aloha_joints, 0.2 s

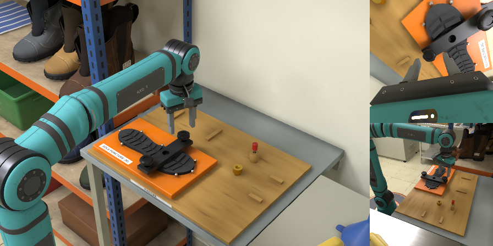R joints -16 -6 99 0 87 -64, 577 150 116, 0 0 -100, -99 17 0, 56. Camera -135 -809 981, 49 65 -58, 79 -61 -1
[-0.283, -0.101, 1.726, -0.003, 1.513, -1.114, 0.51]

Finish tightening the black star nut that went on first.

[-0.281, -0.088, 1.756, -0.001, 1.469, -1.307, 0.51]
